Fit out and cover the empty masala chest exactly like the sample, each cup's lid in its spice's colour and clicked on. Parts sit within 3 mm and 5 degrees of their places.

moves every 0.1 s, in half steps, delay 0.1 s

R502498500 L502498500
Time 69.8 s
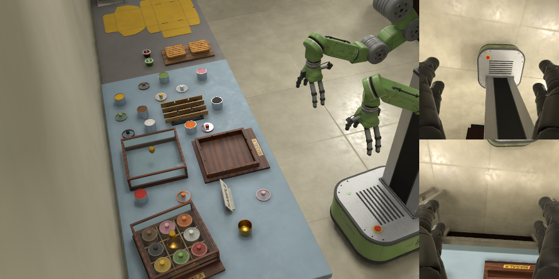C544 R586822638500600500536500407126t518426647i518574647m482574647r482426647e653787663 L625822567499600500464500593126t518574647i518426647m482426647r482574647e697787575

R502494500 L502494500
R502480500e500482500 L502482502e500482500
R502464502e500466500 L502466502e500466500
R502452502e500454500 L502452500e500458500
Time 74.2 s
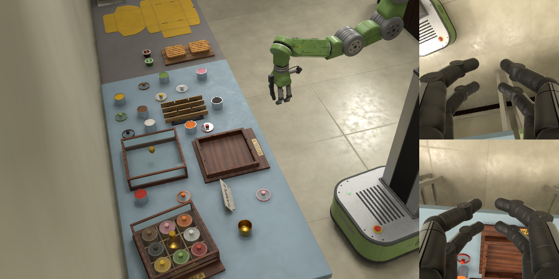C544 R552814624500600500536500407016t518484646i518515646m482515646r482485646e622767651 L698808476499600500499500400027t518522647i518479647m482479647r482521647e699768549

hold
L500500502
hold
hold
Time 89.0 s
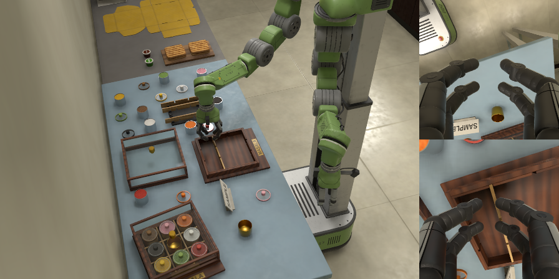C544 R477834597502600499600498495016t518484646i518516647m482516647r482484646e532773650 L575809489500600500488500401027t518522647i518479647m482479647r482521647e585770562

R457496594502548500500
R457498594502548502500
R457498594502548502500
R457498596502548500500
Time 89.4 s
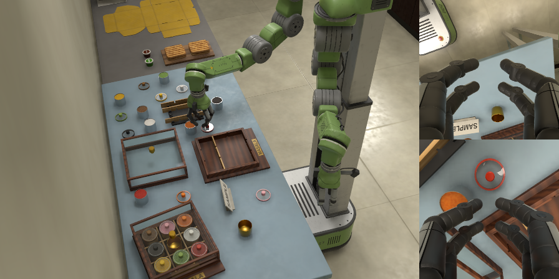C544 R467833617501600499591499459016t518484646i518516647m482516647r482484646e531775659 L575810489500600500488500401027t518522647i518479647m482479647r482521647e585770562

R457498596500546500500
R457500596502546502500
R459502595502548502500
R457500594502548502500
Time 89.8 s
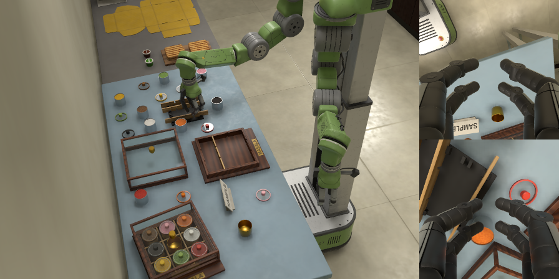C544 R458833638501600499571499430016t518484646i518516647m482516647r482484646e529776667 L575809489500600500488500401027t518522647i518479647m482479647r482521647e585770562

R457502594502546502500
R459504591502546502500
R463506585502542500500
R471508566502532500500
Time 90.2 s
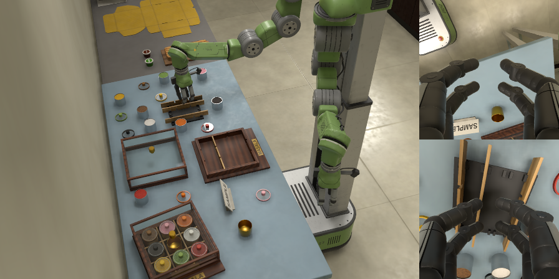C544 R448834658500600500542500409016t518484646i518516647m482516647r482484646e524776673 L575810489500600500488500401027t518522647i518479647m482479647r482521647e585770561

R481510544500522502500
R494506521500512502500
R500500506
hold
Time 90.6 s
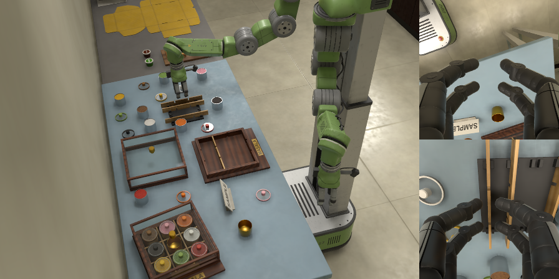C544 R443836668500600500524500403016t518484646i518516647m482516647r482484646e520776677 L575809489500600500488500401027t518522647i518479647m482479647r482521647e585770562

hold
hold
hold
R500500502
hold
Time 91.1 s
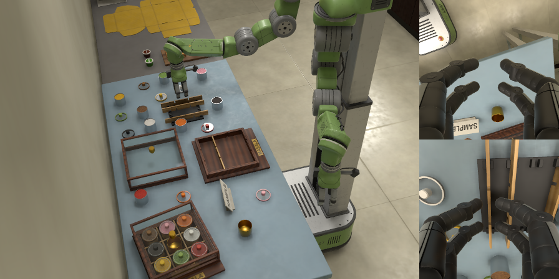C544 R443836668500600500524500403016t518484646i518516647m482516647r482484646e520776676 L575809489500600500488500401027t518522647i518479647m482479647r482521647e585770562

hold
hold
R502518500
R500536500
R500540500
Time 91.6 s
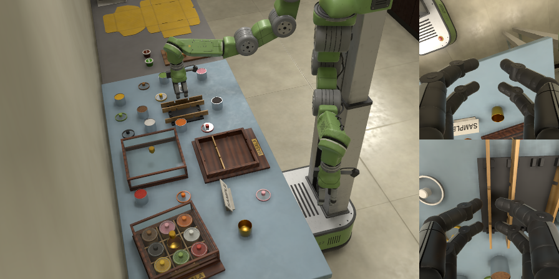C544 R443837668500600500524500403016t518484646i518516647m482516647r482484646e520777676 L575809489500600500488500401027t518522647i518479647m482479647r482521647e585770562

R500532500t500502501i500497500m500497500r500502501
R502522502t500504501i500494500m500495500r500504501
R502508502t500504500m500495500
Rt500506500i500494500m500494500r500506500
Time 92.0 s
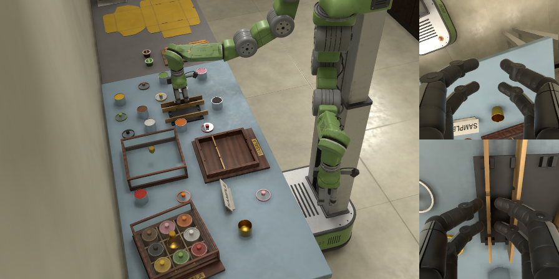C544 R443845668500600500524500403012t518486647i518514647m482514647r482485647e520778676 L575809489500600500488500401027t518522647i518479647m482479647r482521647e585770562

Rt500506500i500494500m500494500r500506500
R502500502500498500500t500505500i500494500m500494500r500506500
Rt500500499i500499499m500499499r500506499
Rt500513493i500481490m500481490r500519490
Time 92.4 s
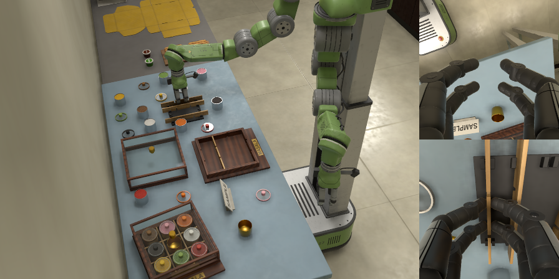C544 R443845668500600500525500403002t519491648i518509648m482509648r482490648e520778676 L575809489500600500488500401027t518522647i518479647m482479647r482521647e585770562

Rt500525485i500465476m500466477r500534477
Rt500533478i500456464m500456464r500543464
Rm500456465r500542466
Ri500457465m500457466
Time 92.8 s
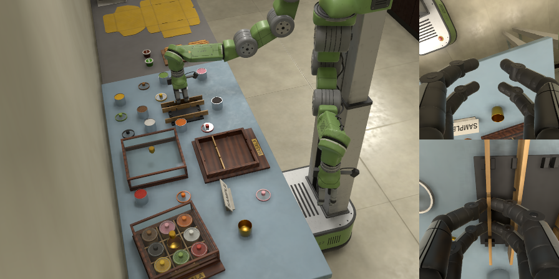C544 R443845668500600500525500403000t519493646i518507646m482507646r482493646e520779676 L575809489500600500488500401027t518522647i518479647m482479647r482521647e585770562

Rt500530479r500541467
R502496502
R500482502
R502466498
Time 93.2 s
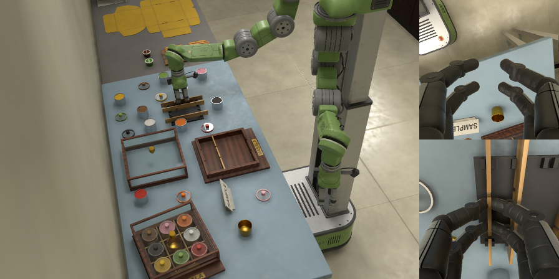C544 R443844668500600500525500403000t519494645i518508646m482507646r482493646e520779676 L575809489500600500488500401027t518522647i518479647m482479647r482521647e585770562

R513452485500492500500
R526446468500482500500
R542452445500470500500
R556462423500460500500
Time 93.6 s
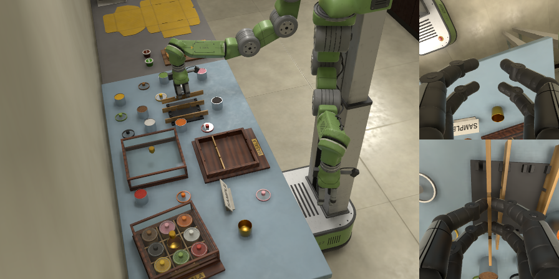C544 R446834662499600500534501406000t519494645i518508646m482507646r482493646e522777675 L575809489500600500488500401027t518522647i518479647m482479647r482521647e585770562

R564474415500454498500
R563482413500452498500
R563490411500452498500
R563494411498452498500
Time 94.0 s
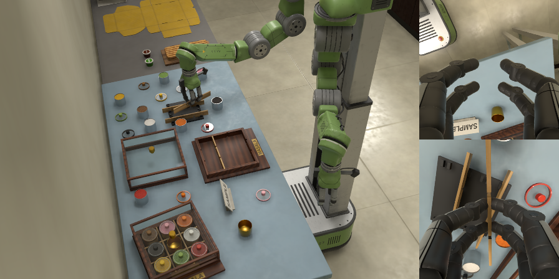C544 R461829641499600501567501426000t519494645i518508646m482507646r482493646e533777669 L575810489500600500488500401027t518522647i518479647m482479647r482521647e585770562

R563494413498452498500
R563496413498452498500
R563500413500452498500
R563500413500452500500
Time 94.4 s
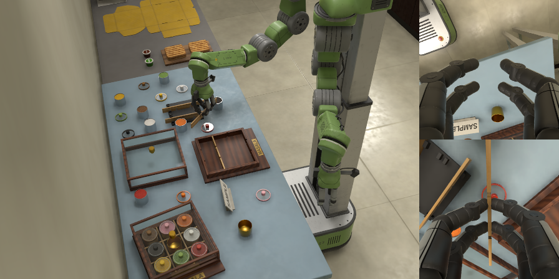C544 R475828621500600501589501455000t519494645i518508646m482507646r482493646e538777664 L575809489500600500488500401027t518522647i518479647m482479647r482521647e585770561

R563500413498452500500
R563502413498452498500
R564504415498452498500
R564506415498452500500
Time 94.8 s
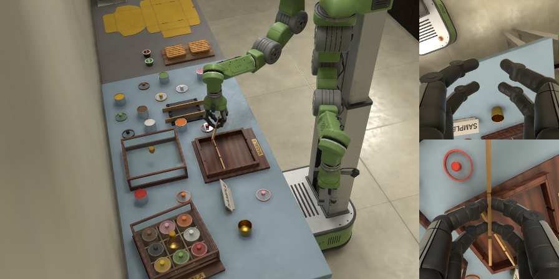C544 R488829602500600501599500490000t519494645i518508646m482507646r482493646e541777657 L575810488500600500488500401027t518522647i518479647m482479647r482521647e585770562

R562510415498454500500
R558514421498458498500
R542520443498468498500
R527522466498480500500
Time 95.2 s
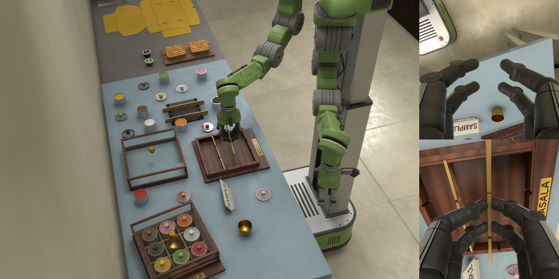C544 R499832586500600500598500518000t519494645i518508646m482507646r482493646e543776650 L575810488500600500488500401027t518522647i518479647m482479647r482521647e585770562

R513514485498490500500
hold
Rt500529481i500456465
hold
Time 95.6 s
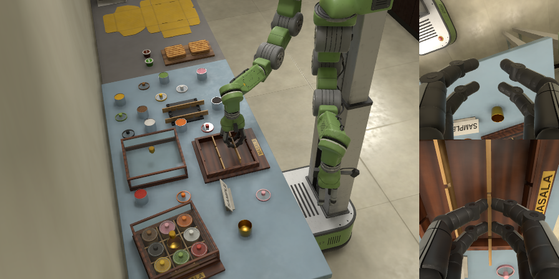C544 R501834582500600500597500525000t519494645i518508646m482507646r482493646e543776647 L575809489500600500488500401027t518522647i518479647m482479647r482521647e585770562

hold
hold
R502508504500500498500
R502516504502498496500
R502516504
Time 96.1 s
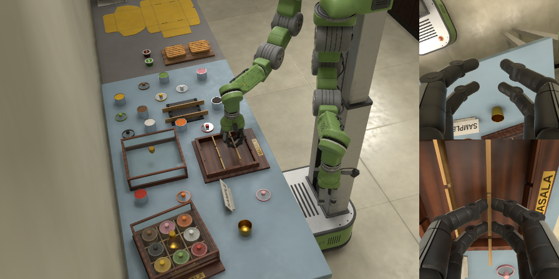C544 R501835583501600500597499525000t519494645i518508646m482507646r482493646e543777648 L575810488500600500488500401027t518522647i518479647m482479647r482521647e585770562

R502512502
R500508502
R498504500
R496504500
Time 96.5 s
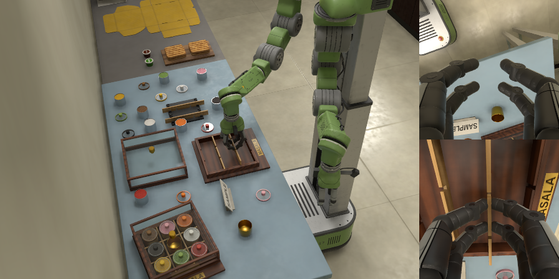C544 R501838583502600501597498526000t519494645i518508646m482507646r482493646e542777647 L575809489500600500488500401027t518522647i518479647m482479647r482521647e585770562

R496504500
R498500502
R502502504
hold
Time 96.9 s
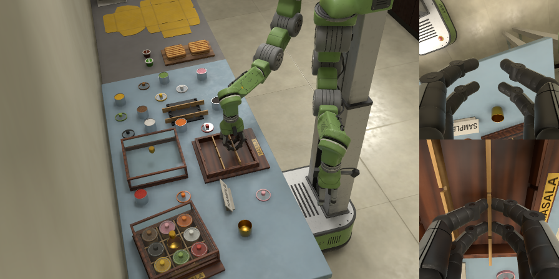C544 R501839583502600501597498526000t519494645i518508646m482507646r482493646e542777647 L575810488500600500488500401027t518522647i518479647m482479647r482521647e585770562

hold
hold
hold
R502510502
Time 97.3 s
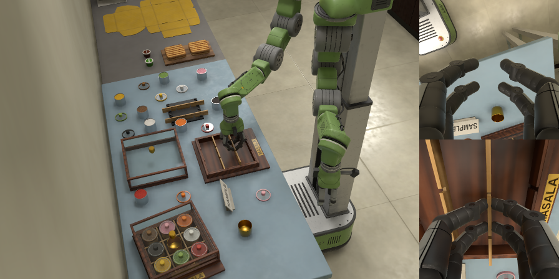C544 R501839583502600501597498526000t519494645i518508646m482507646r482493646e542777647 L575810489500600500488500401027t518522647i518479647m482479647r482521647e585770562

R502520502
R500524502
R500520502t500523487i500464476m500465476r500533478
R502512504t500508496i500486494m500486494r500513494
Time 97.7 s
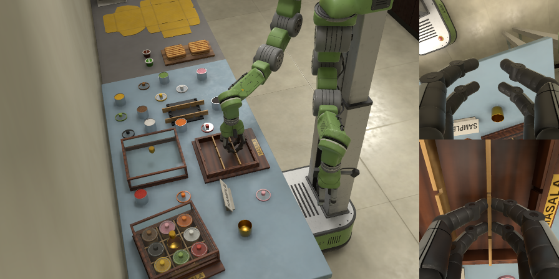C544 R501843582502600501597498526000t519494645i518508646m482507646r482493646e542778647 L575809489500600500488500401027t518522647i518479647m482479647r482521647e585770562

Rt500499500i500500501m500500501r500499500
Rt500499500i500501500m500501500
Rt500499500i500502500m500502500r500499500
R500502502t500499499i500502499m500502499r500499499
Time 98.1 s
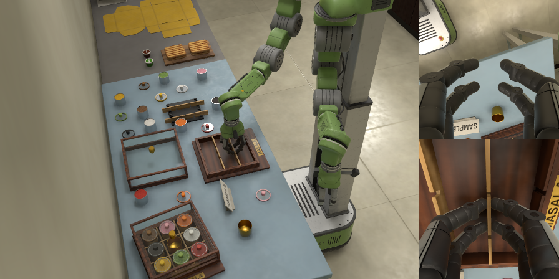C544 R501844583502600501597498526002t519491646i518509647m482509647r482491647e542779647 L575809489500600500488500401027t518522647i518479647m482479647r482521647e585770562

Rt500494499i500506499m500506499r500494499
Rt500493500i500507499m500507499r500493500
Rt500495501i500505500m500505500r500495501
Rm500502501
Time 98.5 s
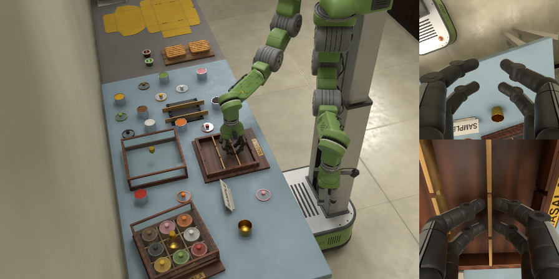C544 R501845582502600501597498526012t519486645i518514646m482514646r482487646e542779647 L575810488500600500488500401027t518522647i518479647m482479647r482521647e585770562

Ri500500501
hold
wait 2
R502482502
R498464506500502500500
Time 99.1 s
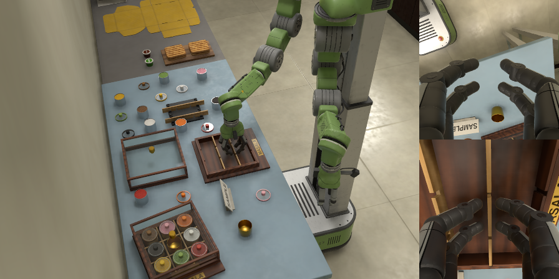C544 R501844583502600501597498526016t519484646i518516647m482516647r482484647e542779647 L575810488500600500488500401027t518522647i518479647m482479647r482521647e585770562

R488458521500512500500
R473462542500524500500
R457472566500536500500
R442480581500546500500
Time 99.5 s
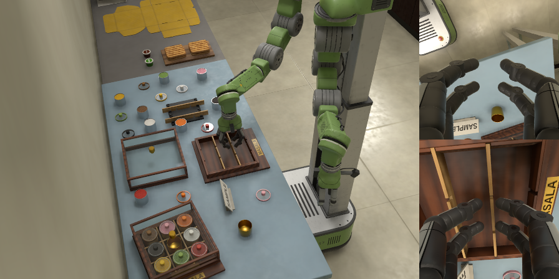C544 R498837587502600500599498517016t519484646i518516647m482516647r482484647e542778650 L575810488500600500488500401027t518522647i518479647m482479647r482521647e585770562

R437488587502552500500
R435492589502554500500
R435494589502552500500
R437496589502552502500
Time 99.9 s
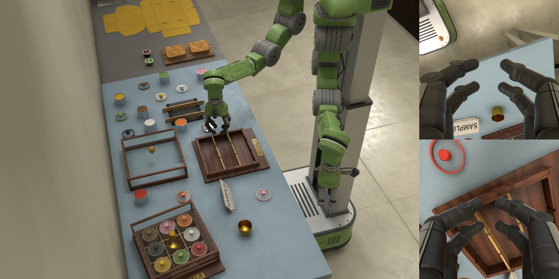C544 R485834605502600499598498479016t519484646i518516647m482516647r482484647e540779658 L575809489500600500488500401027t518522647i518479647m482479647r482521647e585770562

R437498589502554502500
R437500591502554502500
R437500589502552502500
R437500589500552502500
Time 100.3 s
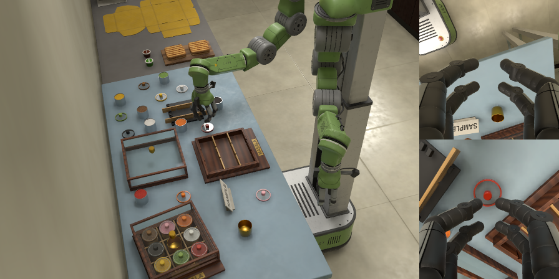C544 R470833624501600499582499442016t519484646i518516647m482516647r482484647e536780664 L575810489500600500488500401027t518522647i518479647m482479647r482521647e585770562

R437500589500552502500
R437502589502552500500
R439504587502552500500
R442506583502548502500
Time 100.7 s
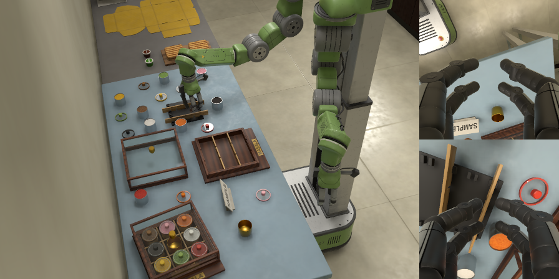C544 R456834644501600499553499415016t519484646i518516647m482516647r482484647e528779669 L575809489500600500488500401027t518522647i518479647m482479647r482521647e585770561

R455510566502536502500
R469512545502524502500
R486506523500514502500
hold
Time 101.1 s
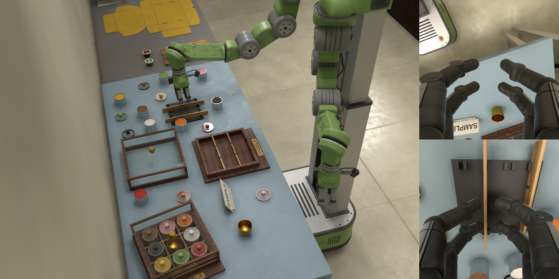C544 R445836659501600500526499403016t519484646i518516647m482516647r482484647e521778673 L575809489500600500488500401027t518522647i518479647m482479647r482521647e585770562

hold
hold
R502516498502498502500
R502534498
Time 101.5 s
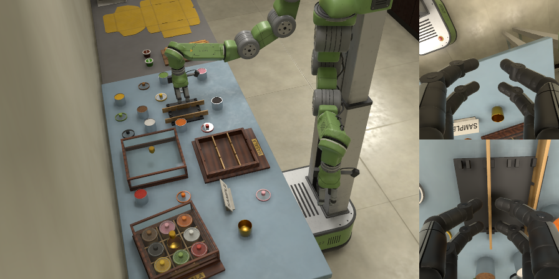C544 R445836659500600500525500403016t519484646i518516647m482516647r482484647e521778673 L575809489500600500488500401027t518522647i518479647m482479647r482521647e585770562

R502538500
R502532502t500502500i500496500m500497500r500503500
R502518502t500504500i500494500m500495500r500505500
R502508502m500495500r500505500
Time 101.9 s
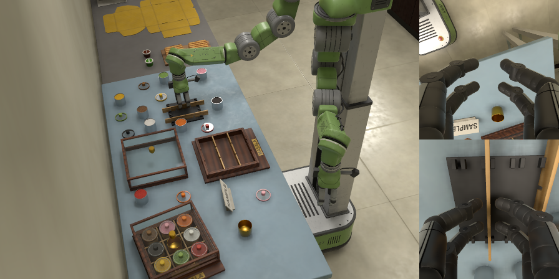C544 R445844658500600501525501403015t519485646i518515647m482515647r482485647e521780673 L575809489500600500488500401027t518522647i518479647m482479647r482521647e585770562

Rt500504501i500494500m500495500r500505500
Rt500504501i500494500m500495500r500505500
Rt500505500i500494500m500495500r500505500
Ri500499499m500494499r500501499
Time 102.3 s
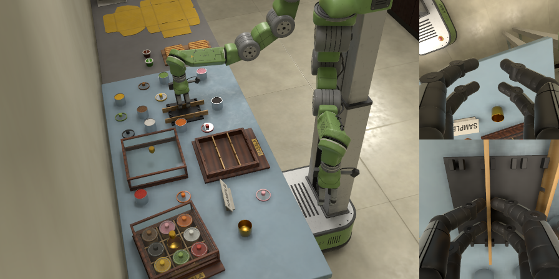C544 R446845658500600501525501403003t519490647i518509647m482510647r482490647e521781673 L575809489500600500488500401027t518522647i518479647m482479647r482521647e585770562

Rt500513493i500481489m500482490r500519490
Rt500524485i500465476m500467477r500535477
Rt500532477i500455463m500458465r500545464
R502498502t500531479i500456465m500459467r500544466
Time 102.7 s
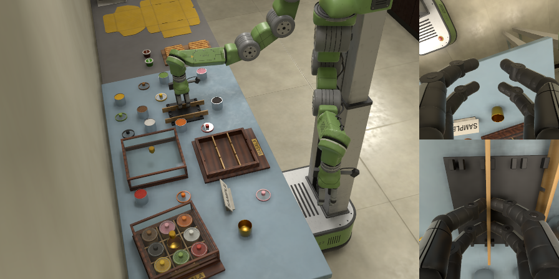C544 R445845658500600501525501403000t519492646i518507646m482507646r482492646e521781673 L575809489500600500488500401027t518522647i518479647m482479647r482521647e585770562

Rr500543466
hold
R502496502
R502482502
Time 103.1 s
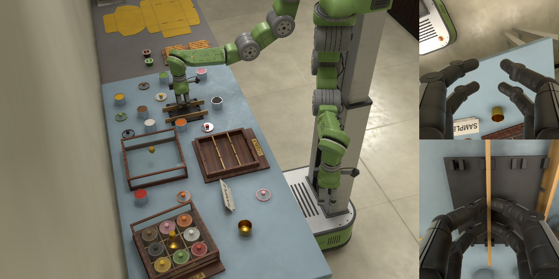C544 R446845658500600501525501403000t519493646i518507646m482507646r482493646e522781673 L575809489500600500488500401027t518522647i518479647m482479647r482521647e585770562

R502468498
R511460483
R525458464
R538462441
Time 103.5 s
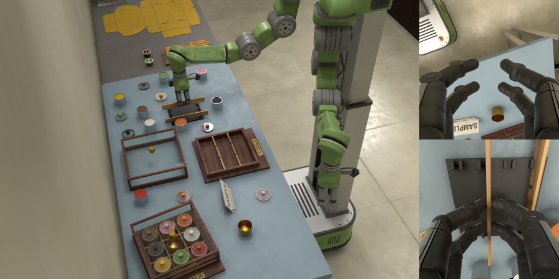C544 R447838656499600500525501403000t519493646i518507646m482507646r482493646e522780672 L575809489500600500488500401027t518522647i518479647m482479647r482521647e585770562

R548472424e524494476 Le500502500
R554482416
R553488414
R553494414
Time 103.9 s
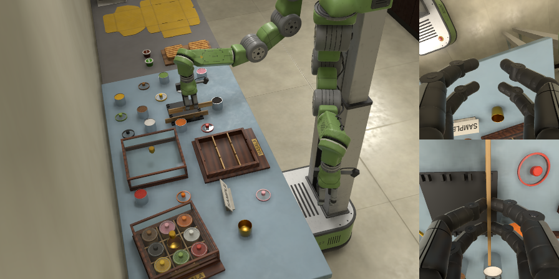C544 R457833638499600501525501403000t519493646i518507646m482507646r482493646e528779667 L575810489500600500488500401027t518522647i518479647m482479647r482521647e585770561

R553496414
R553496414
R554496416
R554498416
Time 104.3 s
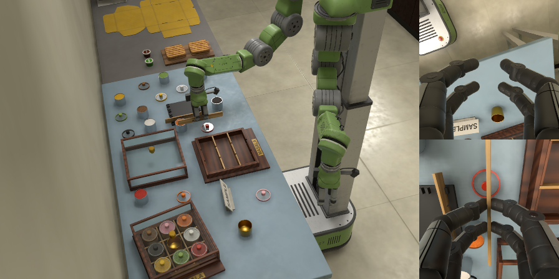C544 R468832619500600501525501403000t519493646i518507646m482507646r482493646e532780661 L575810489500600500488500401027t518522647i518479647m482479647r482521647e585770561

R553500414
R553500414
R553500414
R553500414
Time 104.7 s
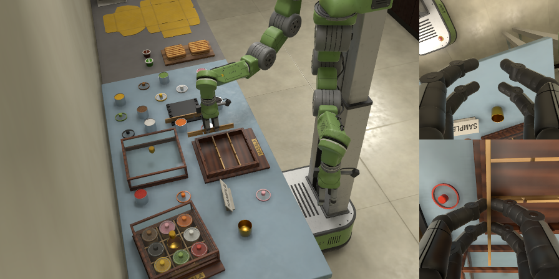C544 R480832599500600501525501403000t519493646i518507646m482506646r482493646e535780653 L575810488500600500488500401027t518522647i518479647m482479647r482521647e585770562

R552502416
R552504418
R550506424
R538508441
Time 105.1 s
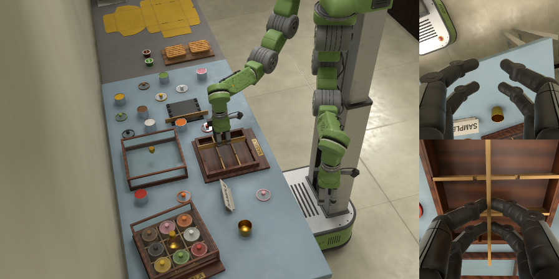C544 R491833580500600501525501403000t519493646i518507646m482507646r482493646e536778643 L575810488500600500488500401027t518522647i518479647m482479647r482521647e585770562

R525508462496502500500
R513506483
R504500498498500500500
hold
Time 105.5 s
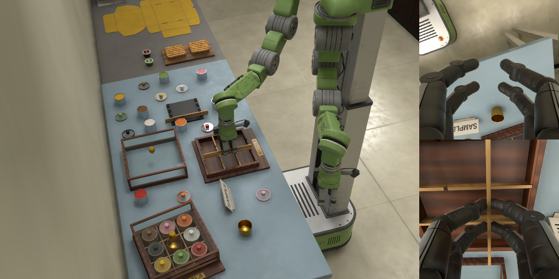C544 R496835572500600500524500403000t519493646i518507646m482506646r482493646e537776638 L575810488500600500488500401027t518522647i518479647m482479647r482521647e585770562

hold
hold
hold
R502506500498498500500
R502514500498496500500
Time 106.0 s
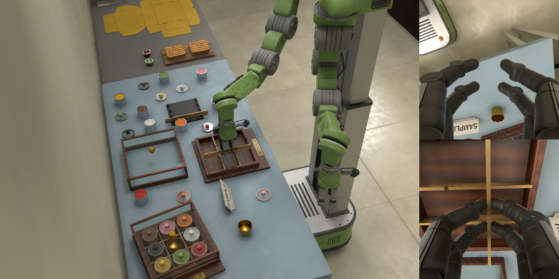C544 R495835573500600500525500403000t519493646i518507646m482506646r482493646e537776638 L575810489500600500488500401027t518522647i518479647m482479647r482521647e585770562

R502516502
R502512502
R502508504
R501504508
